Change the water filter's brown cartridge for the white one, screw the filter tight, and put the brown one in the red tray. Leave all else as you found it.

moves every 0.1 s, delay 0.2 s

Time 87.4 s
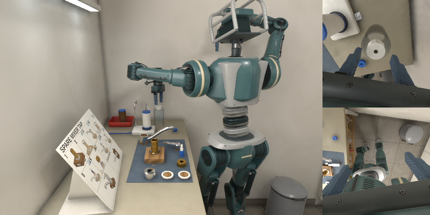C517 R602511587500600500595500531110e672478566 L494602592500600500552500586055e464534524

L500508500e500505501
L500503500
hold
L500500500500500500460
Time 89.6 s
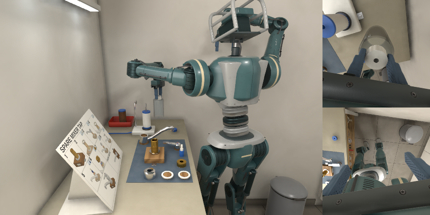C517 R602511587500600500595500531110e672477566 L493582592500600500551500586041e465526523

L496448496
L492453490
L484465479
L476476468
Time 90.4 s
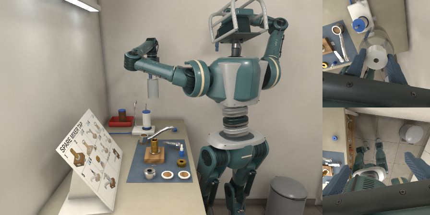C517 R602511587500600500595500531110e672478566 L482550576500600501551500586041e461521505

L486532483
L494544492e497514482
L499549497
L500547500
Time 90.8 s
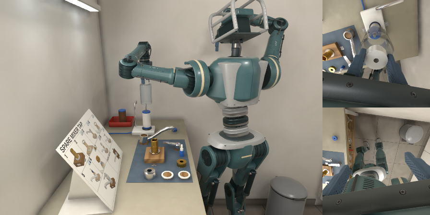C517 R602511587500600500595500531110e672478566 L473561566500600500551500586041e458528494

L500542500
L500535499
L501526500
L501519500
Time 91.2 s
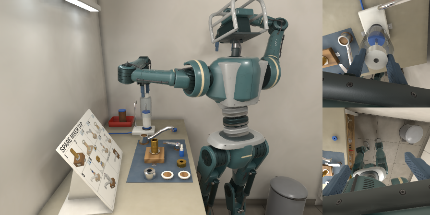C517 R602511587500600500595500531110e672478566 L473582565500600500551500586041e458533491

L500517500
L500518500
L500521500
L500523500
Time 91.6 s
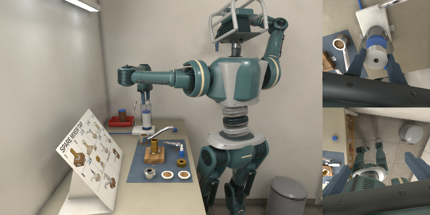C517 R602511587500600500595500531110e672478566 L473591565500600500551500586041e458535492

L500518500
L500512500
L500505500
hold
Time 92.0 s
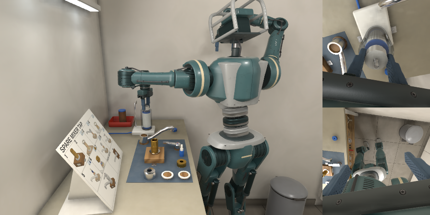C517 R602511587500600500595500531110e672477566 L473600565500600500551500586041e457537492

hold
L500503499500499500517
L500502500
L500501500
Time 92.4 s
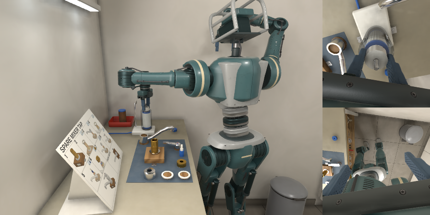C517 R602511587500600500595500531110e672477566 L473600565500600500550500586041e457537492

hold
hold
hold
L500500500
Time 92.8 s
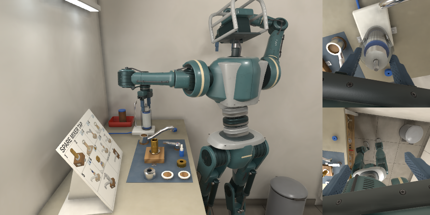C517 R602511587500600500595500531110e672478566 L473600565500600500550500587058e457537492

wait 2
L500490500
L501479500e501492500
L505470500500499500500
L512467501500498500500
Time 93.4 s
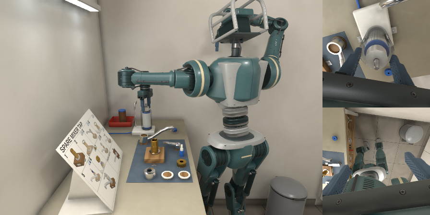C517 R602511587500600500595500531110e672478566 L473597565500600500550500587058e457535492

L525475501500495500500
L537486501500492500503
L545495502499490500500
L549499502499489500500
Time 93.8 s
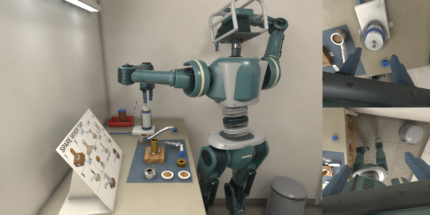C517 R602511587500600500595500531110e672478566 L481585565500600501545500589058e458532494

L550501502500489500500
L549504502500488500503e505490530
L546512502500487499500e507492532
L541523502500486499500e508499532
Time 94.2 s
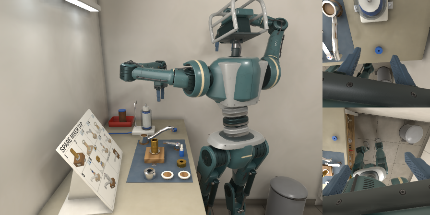C517 R602511587500600500595500531110e672478566 L503585566499600500530500595064e459529507

L529535501500485500500
L517545500500486500500
L507548500500488499500
L501549499501488499500
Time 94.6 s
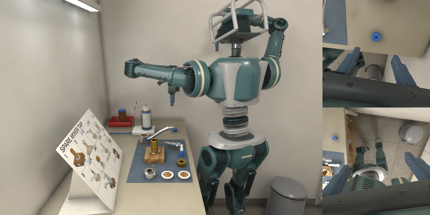C517 R602511587500600500595500531110e672478566 L519597567499600500508500600064e463532520

L500548499501489500500e502519508
L500544500500491500500
L500534500500493500500
L500522500500495500500
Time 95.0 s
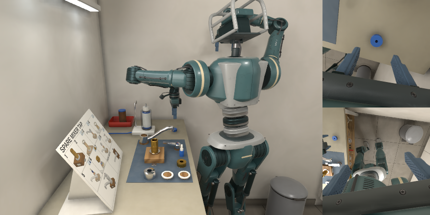C517 R602511587500600501595500531110e672477566 L520619566500600500491500600064e464541523

L499510500
hold
L500500500
hold
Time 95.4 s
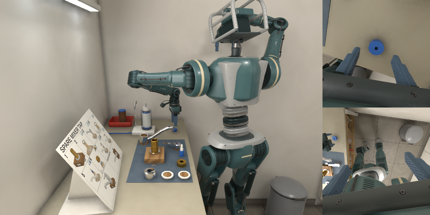C517 R602511587500600500595500531110e672477566 L520627567500600500485500599064e464544524

L500501500500500500496
L500507500
L500514500500500500490
L501520500
L501523500500500500496
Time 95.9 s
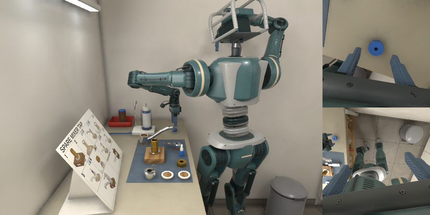C517 R602511587500600500595500531110e672477566 L520629567500600500485500599056e465545525

L500520500
L501514500
L500507500
L500502500
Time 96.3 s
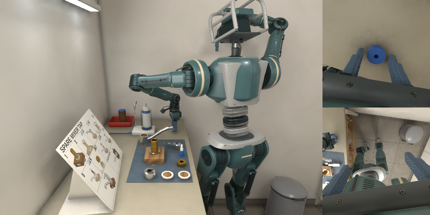C517 R602511587500600500595500531110e672477566 L520638567500600500485500599050e466550527

hold
L500500500500500500460
L500500500500500500460
L500500500500500500460
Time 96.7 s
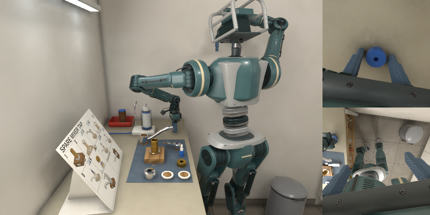C517 R602511587500600500595500531110e672477566 L520639567500600500485500599050e466550527

L500499500500500500462
hold
hold
hold
